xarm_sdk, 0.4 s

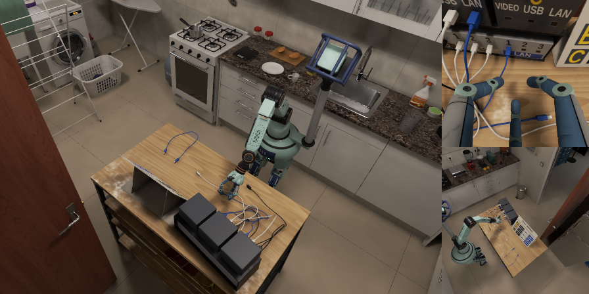R 622 83 128, 66 0 -75, -35 -89 -30, 45, tips 0 -31 147, 27 15 146, -26 16 146. Base. Camera 1480 641 1574, -56 -41 -72, -64 77 6
arm.set_servo_cartesian([622.1, 82.6, 127.8, -158.1, -35.6, -34.8])
arm.set_gripper_position(272)
arm.move_thumb(0.0, -30.7, 146.7)
arm.move_index(26.6, 15.3, 146.5)
arm.move_middle(-26.4, 15.6, 146.3)
base.move(0.0, 0.0, 0.0)

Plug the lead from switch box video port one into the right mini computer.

arm.set_servo_cartesian([581.1, 95.8, 121.5, -155.2, -35.6, -53.6])
arm.move_thumb(0.0, -31.4, 146.8)
arm.move_index(26.2, 15.4, 146.3)
arm.move_middle(-26.3, 15.7, 146.0)
